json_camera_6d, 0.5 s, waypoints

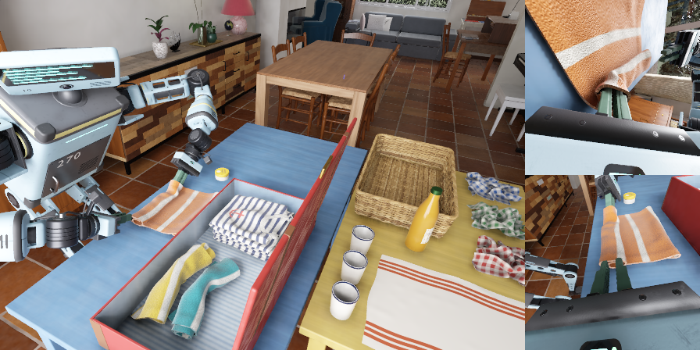R -428 131 1013, 36 -6 93, 93 13 -35, 13. L -325 44 1219, -39 88 -29, -55 -47 -69, 5. Base. Camera 740, 4 -84 -54
{"right": {"position": [-0.428, 0.131, 1.013], "rotation": [0.103, -0.990, -0.099, 0.928, 0.131, -0.349], "gripper": 0.013}, "left": {"position": [-0.325, 0.044, 1.219], "rotation": [0.741, 0.106, -0.663, -0.550, -0.470, -0.690], "gripper": 0.005}, "base": [0.000, 0.000, 0.000]}

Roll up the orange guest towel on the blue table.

{"right": {"position": [-0.427, 0.133, 1.028], "rotation": [0.111, -0.987, -0.116, 0.924, 0.145, -0.354], "gripper": 0.074}, "left": {"position": [-0.325, 0.044, 1.220], "rotation": [0.741, 0.106, -0.663, -0.551, -0.468, -0.691], "gripper": 0.000}, "base": [0.000, 0.000, 0.000]}
